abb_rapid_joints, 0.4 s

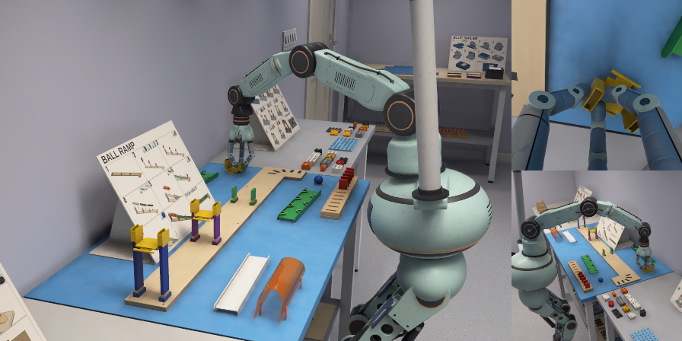R joints 27 61 55 5 58 -13, 570 -305 37, -1 1 -100, 96 -29 -1, 11, tips 0 -16 147, 9 8 146, -9 8 145. Torso joints 272. Base. Camera -109 1710 679, 28 -91 -30, -95 -30 2
MoveAbsJ [27.1,60.7,54.8,4.6,57.8,-12.5], vmax, fine, tool0;
g_MoveTo 10.6;
Set_thumb [0.0,-16.3,147.2];
Set_index [8.7,7.7,146.0];
Set_middle [-9.3,7.7,145.2];
Set_torso [272.1];
Set_base [0.0,0.0,0.0];

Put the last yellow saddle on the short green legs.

MoveAbsJ [25.7,54.3,63.8,4.5,55.2,-12.7], vmax, fine, tool0;
g_MoveTo 0.0;
Set_thumb [0.0,-7.9,143.3];
Set_index [2.8,2.2,142.3];
Set_middle [-4.4,3.2,142.5];
Set_base [0.1,0.1,0.0];
